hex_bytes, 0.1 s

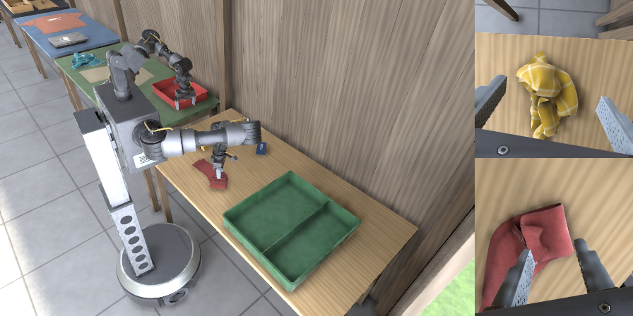R -82 1145 1181, 0 100 0, -18 0 -98, 46. L -316 1024 1666, -8 98 15, 86 0 51, 100. Base. Camera 1252, 1 66 75, 100 -1 0

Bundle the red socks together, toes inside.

7C981E8F680080080095F80080080080080080017D800800800
